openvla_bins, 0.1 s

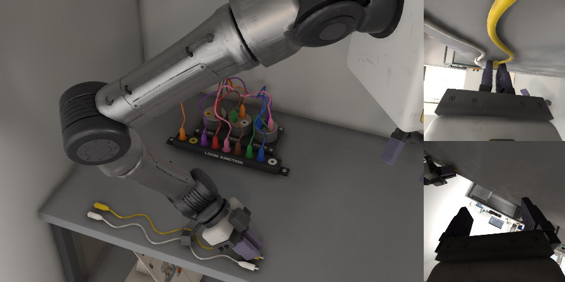R 402 56 1205, -47 88 8, 85 43 30, 94. L 81 221 1201, 67 70 25, 38 -61 69, 11. Base. Camera 1827, 0 -75 -66

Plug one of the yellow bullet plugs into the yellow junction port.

128 128 128 128 128 128 255 127 120 126 130 129 135 0 128 128 128
